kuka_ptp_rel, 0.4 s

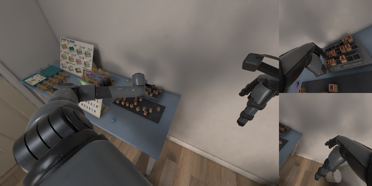R joints 94 67 -55 120 -99 94 -107, 441 -53 382, 0 0 -100, 100 0 0, 96, tips 17 -13 122, 29 106 123, 6 107 125, -18 107 121. L joints 15 68 -37 104 25 -60 78, 581 409 43, 4 0 -100, -86 -51 -3, 11, tips 17 -27 123, 25 -65 125, 6 -44 74, -13 -40 66. Torso joints 664. Camera 111 53 621, 53 45 -72, 65 -76 0

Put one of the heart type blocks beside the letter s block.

L: PTP_REL {A1 -0.62, A2 3.19, A3 2.48, A4 3.74, A5 3.17, A6 -1.33, A7 -1.34}
L: GRIP(11.1)
